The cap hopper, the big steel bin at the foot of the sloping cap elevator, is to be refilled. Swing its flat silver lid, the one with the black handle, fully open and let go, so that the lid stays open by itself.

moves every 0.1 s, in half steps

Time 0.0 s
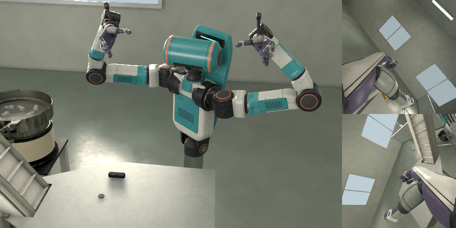C527 R448631655566497425434544440093t515490622i521603619m504605623r487605619l472601598e412696734 L569618599425500434434500575093t515510622i521397619m504395623r487394619l472399598e640680639

hold
Lm500501500
Li498500500m500515501r500508502l500502501
Li496500500m500539494r500536501l501519507
Li495500500m501557477r501558485l504543503
Lm502550466r503559464l509560482
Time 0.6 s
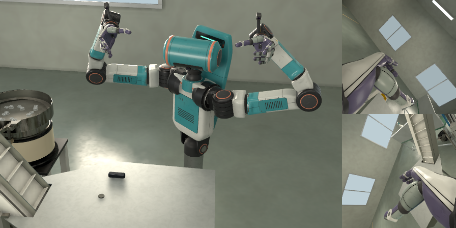C527 R448631655566497425434544440093t515490622i521603619m504605623r487605619l472601598e412696734 L569618599425500434434500575079t515510622i517397619m504435617r487431620l473420605e640680639

Lm502528471r504537463l509547467
Lr503515473
Lm501503494r501502490l502505488
Lm500501498r500501495l502502494
R500508500 L499506491503502500500t500496500i500503501r500501497
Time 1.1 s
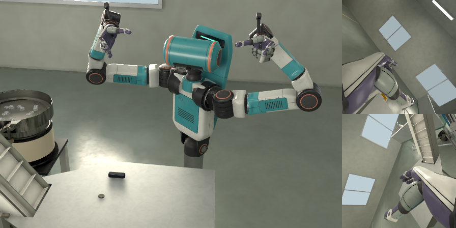C527 R448631655566497425434544440093t515490622i521603619m504605623r487605619l472601598e412696734 L569618599425500434434500575064t515510622i516397619m506464587r491468580l481467572e640680639

R498520501500498497500 L494514477506502501500t500492500i499506502
R496532501504496495500 L486526463509504499500t500490500i499509503
R491540501504496495500 L480536450513506498500t500490500i500510503
R490550502503496493500 L470548440518510497500t500490500i500510502
R491558504504494492500 L460560433519512496500t500489500i500510502
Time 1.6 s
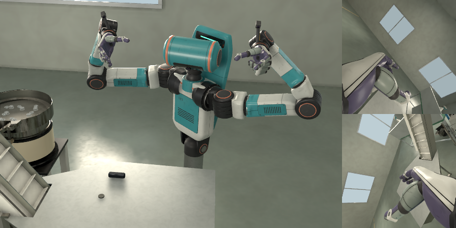C527 R447641656568496427437548439093t515490622i521603619m504605623r487605619l472601598e412705737 L565626588422507438438493578045t515496622i515409622m506464587r491469579l482468570e638684630

R489568505506492491500 L450566432520512493500t500490500i500511501
R487576506506492491500 L442566438520514491500t500492500i500511501
R484578509506492491500 L436566447519514489500t500494500i500506500
R482578510505492489500 L430568456518514490500t500496500i500503500
R485580510505492489500 L426568464516516489500t500495500i500499500
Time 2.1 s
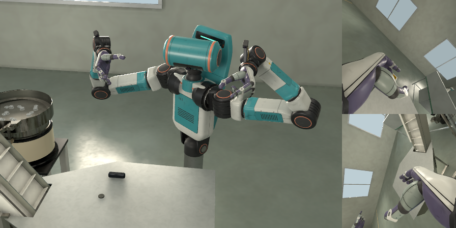C527 R443663658573492432448557437093t515490622i521603619m504605623r487605619l472601598e415722746 L546647572415525453449482584025t515484622i516422623m506464587r491469579l482468570e633688617

R484580509506492491500e524566527 L423568470515516487500t500501500
R484578509506492491500 L421568477512516486500t500499500i499500500
R484578509506492491500 L418566487512518486500t500498500i500499500
R485580510506492491500 L416566495511520485500i500499500
R485580510506492491500 L415566501510518483500
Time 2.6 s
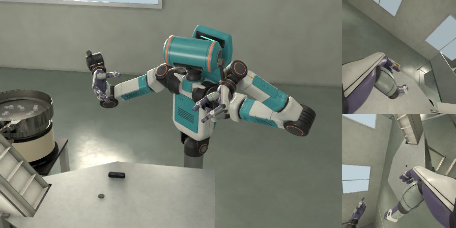C527 R439685661577489437458565437093t515490622i521603619m504605623r487605619l472601598e423739754 L523667568414542472461478589024t515481622i515421623m506464587r491469579l482468570e623689604

R484578509506492491500 L415564508507518483500
R483580507508492490500 L414564513506520481500
R485580506506492488500 L416564522505520479500t500495499i500501500m500500499r500500499
R486580505505492489500 L417564528502520479500t501480494i501517499m500501496r500501496l501500498e392552443
R487580506506492491500 L420562536500520478500t500501500i500498500m500500499r500500499l500499500e423522466
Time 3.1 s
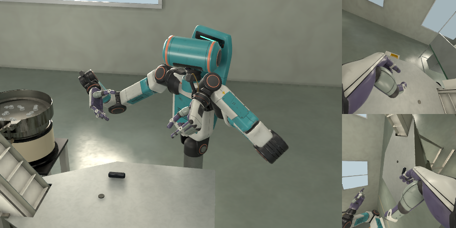C527 R435705662580484442468571437093t515490622i521603619m504605623r487605619l472601598e432751761 L502683573419557489472479594014t515474621i516425623m506464586r491469578l482468570e593704582

R490580507508492490500 L425562543500522478500i500497499m500500501e432508476
R495580503508492490500 L431564548498522477500t500508502i500499500e435504480
R493580497506492488500 L432566550496522476500t500503501i500502500e435496484
R490580492506492488500 L433568554494522475500t500502500i500501500e434494485
R491580494506492488500 L436568559493524473500i499499500e430494488
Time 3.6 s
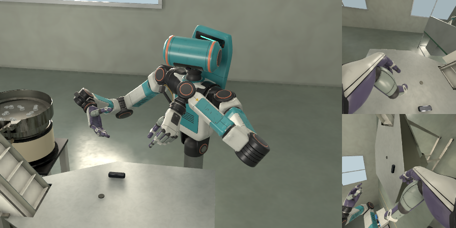C527 R432729662582479447482578440093t515490622i521603619m504605623r487605619l472601598e439759762 L482704588435576503490488599020t515479622i516425623m506464587r491469578l481467570e575705577

R497576492506490488500 L445568560492524474500e434484492
R501566487506492491500 L455566558489524474500e441478495
R505556482506494491500 L468560552488522476500e446484499
R506546484506494491500 L476550543489518481500e456484499
R507536485505494494500 L487538534491512484500e468488500
